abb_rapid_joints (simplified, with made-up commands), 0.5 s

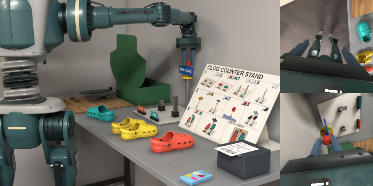R joints 96 72 -103 48 -84 85 -48, 429 -661 1046, 0 0 -100, -40 91 0, 34. L joints 106 24 -100 132 -81 78 -75, 271 51 1077, 0 0 -100, 0 -100 0, 110. Torso joints 493. Base. Camera -1431 -455 1294, 98 1 -21, 1 -100 -1
T_ROB_R: MoveAbsJ [95.6,72.0,-102.9,47.8,-83.6,85.3,-48.5], v10, fine, tool0;
T_ROB_R: g_MoveTo 33.6;
T_ROB_L: MoveAbsJ [106.5,24.4,-100.4,132.0,-81.0,77.5,-74.6], v10, fine, tool0;
T_ROB_L: g_MoveTo 110.0;
Set_torso [493.2];
Set_base [0.0,0.0,0.0];

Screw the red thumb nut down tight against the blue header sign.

T_ROB_R: MoveAbsJ [94.8,72.0,-101.8,47.6,-83.9,85.4,-67.2], v10, fine, tool0;
T_ROB_R: g_MoveTo 34.6;
Set_base [0.1,0.3,0.0];
